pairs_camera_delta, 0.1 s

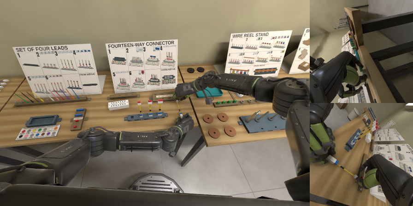R 142 -23 742, -9 37 92, -99 1 -10, 11, tips 15 28 124, 15 65 125, 7 43 74, -10 40 66, -21 39 59. L 155 87 695, -3 -40 92, -100 6 -1, 12, tips 15 -28 124, 16 -66 126, 6 -43 74, -10 -41 66, -22 -40 59. Base. Head 3 53. Camera 1421, 0 -60 -80

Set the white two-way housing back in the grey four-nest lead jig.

R: position x=+0 y=+0 z=+0 grip=+1 thumb thumb_x=+0 thumb_y=+0 thumb_z=+0 index index_x=-1 index_y=+0 index_z=+0 middle middle_x=+0 middle_y=+0 middle_z=+0 ring ring_x=+0 ring_y=+0 ring_z=+0 little little_x=+0 little_y=+0 little_z=+0 | L: position x=+0 y=+13 z=-19 rotation rx=+0.1 ry=+0.0 rz=+0.0 grip=-1 thumb thumb_x=+0 thumb_y=+0 thumb_z=+0 index index_x=-1 index_y=+0 index_z=+0 middle middle_x=+0 middle_y=+0 middle_z=+0 ring ring_x=+0 ring_y=+0 ring_z=+0 little little_x=+1 little_y=+1 little_z=+1 | base forward=+0 left=+0 turn_left=+0.0
